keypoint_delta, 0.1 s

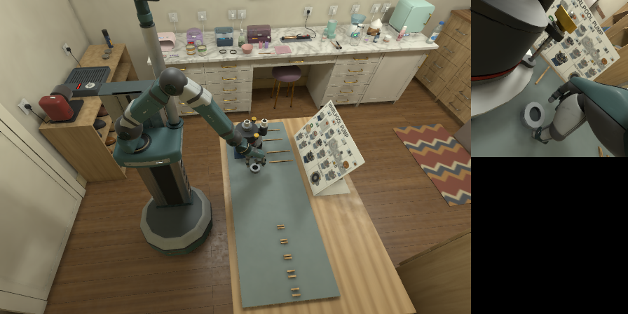R 102 975 729, 1 100 -9, 100 0 7, 42, tips 15 8 124, 15 86 126, 6 43 75. Base. Camera 1921, 0 78 63, 100 0 0

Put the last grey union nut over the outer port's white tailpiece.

R499515507495500500503500502t500500500i500500500m500500499 B500500500
